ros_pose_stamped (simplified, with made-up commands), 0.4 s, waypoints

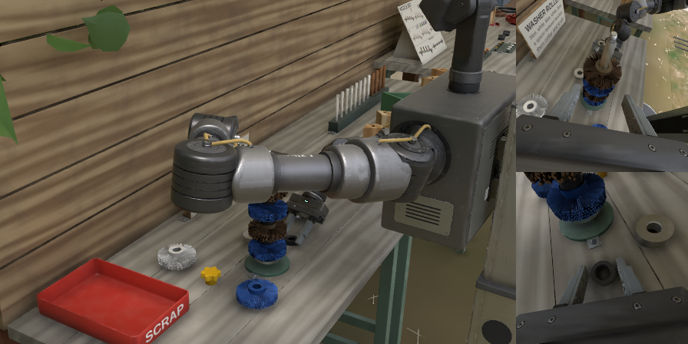R 484 -54 17, 6 76 -64, 100 -8 0, 46. L 457 180 296, 13 -76 -64, -98 -17 0, 66. Camera -326 1299 914, 51 -76 -41, -83 -56 0
right_pose: {position: {x: 0.4836, y: -0.0539, z: 0.0171}, orientation: {x: -0.667, y: -0.614, z: -0.311, w: 0.285}}
right_gripper: {position: 0.0456}
left_pose: {position: {x: 0.4574, y: 0.1804, z: 0.2957}, orientation: {x: 0.693, y: -0.582, z: 0.326, w: 0.274}}
left_gripper: {position: 0.0659}

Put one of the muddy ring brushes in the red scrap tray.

right_pose: {position: {x: 0.4842, y: -0.0541, z: 0.0168}, orientation: {x: -0.667, y: -0.614, z: -0.310, w: 0.286}}
right_gripper: {position: 0.0595}
left_pose: {position: {x: 0.4758, y: 0.0787, z: 0.2462}, orientation: {x: 0.695, y: -0.582, z: 0.323, w: 0.272}}
